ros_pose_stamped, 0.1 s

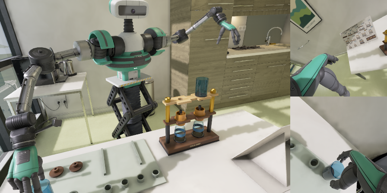R 434 -655 857, 0 1 -100, 97 -26 0, 68, tips 15 5 125, 24 88 126, 6 88 126, -10 40 66, -21 39 59. L 410 489 1205, 0 0 -100, -100 1 0, 96, tips 15 12 123, 21 -106 124, 4 -106 125, -13 -107 122, -28 -104 102. Base. Camera 952 -597 1309, -74 55 -38, 62 79 -5
right_pose: {position: {x: 0.4343, y: -0.6549, z: 0.8574}, orientation: {x: -0.794, y: -0.608, z: -0.001, w: 0.003}}
right_gripper: {position: 0.0684}
right_thumb: {thumb_x: 0.0148, thumb_y: 0.0050, thumb_z: 0.1245}
right_index: {index_x: 0.0240, index_y: 0.0884, index_z: 0.1256}
right_middle: {middle_x: 0.0064, middle_y: 0.0884, middle_z: 0.1255}
right_ring: {ring_x: -0.0103, ring_y: 0.0400, ring_z: 0.0660}
right_little: {little_x: -0.0211, little_y: 0.0389, little_z: 0.0594}
left_pose: {position: {x: 0.4103, y: 0.4890, z: 1.2053}, orientation: {x: 0.704, y: -0.710, z: -0.002, w: 0.002}}
left_gripper: {position: 0.0960}
left_thumb: {thumb_x: 0.0151, thumb_y: 0.0120, thumb_z: 0.1231}
left_index: {index_x: 0.0211, index_y: -0.1057, index_z: 0.1242}
left_middle: {middle_x: 0.0040, middle_y: -0.1062, middle_z: 0.1253}
left_ring: {ring_x: -0.0125, ring_y: -0.1069, ring_z: 0.1216}
left_little: {little_x: -0.0281, little_y: -0.1044, little_z: 0.1022}
base: {forward: 0.0000, left: 0.0000, turn_left: 0.000}

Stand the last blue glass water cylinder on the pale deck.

right_pose: {position: {x: 0.4343, y: -0.6547, z: 0.8575}, orientation: {x: -0.794, y: -0.608, z: -0.001, w: 0.003}}
right_gripper: {position: 0.0669}
right_thumb: {thumb_x: 0.0148, thumb_y: 0.0072, thumb_z: 0.1245}
right_index: {index_x: 0.0240, index_y: 0.0859, index_z: 0.1256}
right_middle: {middle_x: 0.0064, middle_y: 0.0855, middle_z: 0.1255}
right_ring: {ring_x: -0.0095, ring_y: 0.0400, ring_z: 0.0660}
right_little: {little_x: -0.0214, little_y: 0.0389, little_z: 0.0589}
left_pose: {position: {x: 0.4103, y: 0.4893, z: 1.2052}, orientation: {x: 0.704, y: -0.710, z: -0.002, w: 0.002}}
